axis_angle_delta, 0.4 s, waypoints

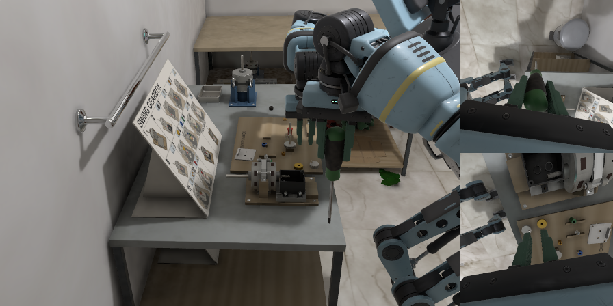R 431 -45 108, 1 0 -100, 100 -6 1, 18. L 437 347 301, -1 0 -100, 96 -26 -1, 33. Base. Camera 596 1053 721, 3 -86 -51, -100 -1 -3

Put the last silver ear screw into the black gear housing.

right position: -3.1 -16.2 -0.1; rotation: -0.59 0.39 -0.71 0.7
left position: 0.0 0.0 0.0; gripper: 0.0
base: 0.0 0.0 0.0
